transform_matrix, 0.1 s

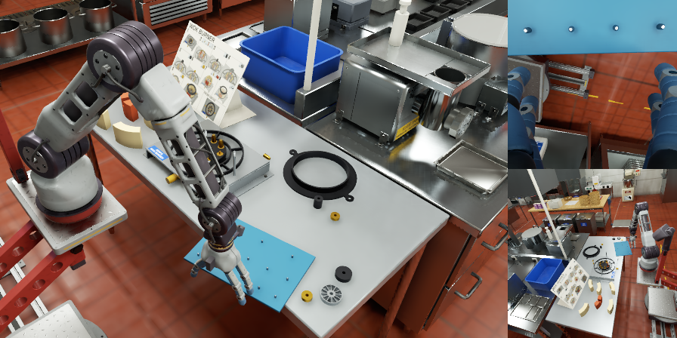R 449 -445 50, 0 0 -100, 27 -96 0, 126, tips 18 -74 146, 18 74 147, -18 74 147, -18 -74 147. Base. Camera 31 -988 1012, 52 55 -65, 74 -67 3
matrix: 0.962 0.273 -0.004 0.449 0.273 -0.962 0.004 -0.445 -0.003 -0.005 -1.000 0.050; gripper: 0.126; thumb: 0.018 -0.074 0.146; index: 0.018 0.074 0.147; middle: -0.018 0.074 0.147; ring: -0.018 -0.074 0.147
base: 0.000 0.000 0.000

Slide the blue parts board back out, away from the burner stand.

matrix: 0.962 0.271 -0.004 0.448 0.272 -0.962 0.005 -0.446 -0.002 -0.006 -1.000 0.045
